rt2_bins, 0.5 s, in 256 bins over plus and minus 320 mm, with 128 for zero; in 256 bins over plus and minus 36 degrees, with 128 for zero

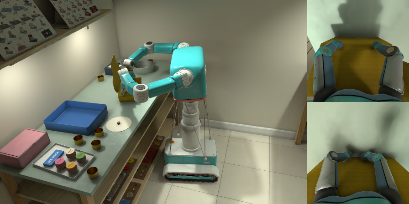R 507 -110 15, 1 0 -100, -79 61 -1, 24, tips 0 -25 122, 18 0 122, 0 12 121, -12 0 121. L 473 148 110, 7 -43 -90, 60 74 -31, 90, tips 0 52 123, 53 0 123, 0 -51 123, -52 0 123. Base. Camera -28 1883 1084, 15 -84 -52, -99 -13 -8

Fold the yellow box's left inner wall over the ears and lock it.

0 128 128 128 128 128 128 207 128 128 128 128 128 128 128 128 128 128 128 128 129 123 135 132 128 128 76 128 128 128 128 128 128 128 128 128 128 128 128 128 128 128
